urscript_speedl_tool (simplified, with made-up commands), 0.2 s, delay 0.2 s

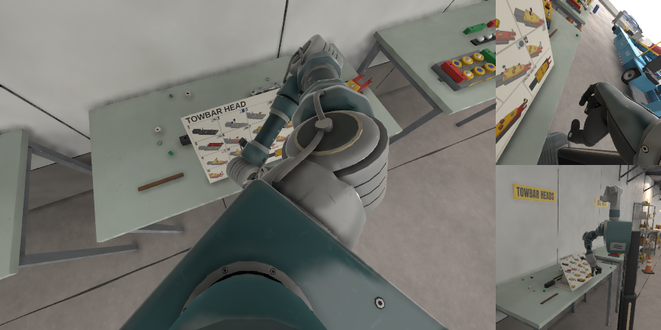R 91 643 190, 2 100 2, 98 -2 19, 18, tips 17 23 107, 17 70 108, 6 43 74, -10 40 66, -21 39 59. Base. Head -49 69. Camera 732, 0 93 36, 100 0 0

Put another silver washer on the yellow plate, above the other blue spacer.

speedl(in_tool([0.002, 0.000, 0.001, 0.00, 0.00, 0.00]), a=5)
rq_move(206)
set_thumb([0.000, 0.000, 0.000])
set_index([0.000, 0.000, 0.000])
set_middle([0.000, 0.000, 0.000])
set_ring([0.000, 0.000, 0.000])
set_little([0.000, 0.000, 0.000])
set_base([0.117, 0.203, -0.01])
set_head([0.00, 0.00])
